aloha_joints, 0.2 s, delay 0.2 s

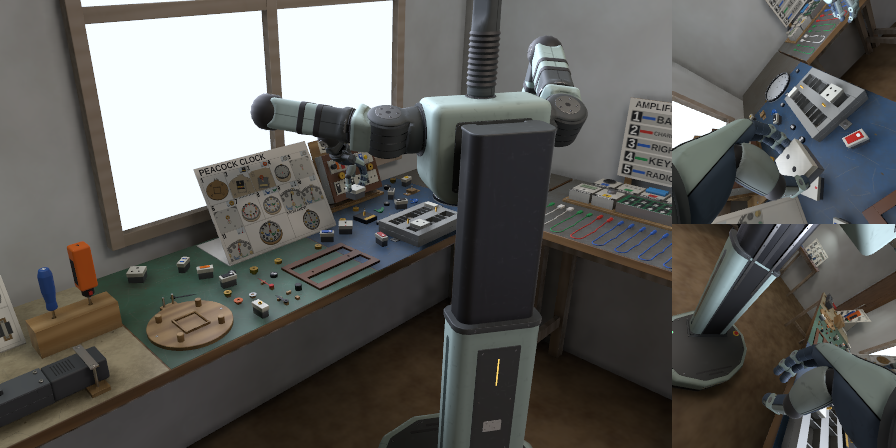R joints 121 16 -3 116 -24 -29 -128, 336 -173 114, 1 1 -100, -51 86 0, 25, tips 12 20 105, 20 58 106, 6 58 106, -8 34 56. L joints 107 65 60 116 38 -2 -92, 455 213 182, -2 0 -100, -62 79 1, 40, tips 13 -12 104, 20 -65 105, 5 -65 105, -8 -36 47. Torso joints 818. Base. Camera -1217 537 800, 91 -14 -40, -16 -99 -2
[1.867, 1.134, 1.049, 2.022, 0.656, -0.042, -1.601, 0.50, 0.013, -0.012, 0.104, 0.020, -0.065, 0.105, 0.005, -0.065, 0.105, -0.008, -0.036, 0.047, 2.112, 0.273, -0.049, 2.018, -0.414, -0.504, -2.226, 0.31, 0.012, 0.020, 0.105, 0.020, 0.058, 0.106, 0.006, 0.058, 0.106, -0.008, 0.034, 0.056, 0.818, 0.000, 0.000, 0.000]

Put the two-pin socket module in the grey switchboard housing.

[1.774, 0.754, 1.149, 1.956, 0.630, 0.105, -1.352, 0.31, 0.015, -0.042, 0.096, 0.019, -0.050, 0.102, 0.005, -0.051, 0.101, -0.008, -0.036, 0.047, 2.136, 0.324, -0.107, 2.057, -0.391, -0.514, -2.297, 0.31, 0.012, 0.021, 0.105, 0.020, 0.058, 0.106, 0.006, 0.058, 0.106, -0.008, 0.034, 0.056, 0.818, 0.000, 0.000, 0.000]
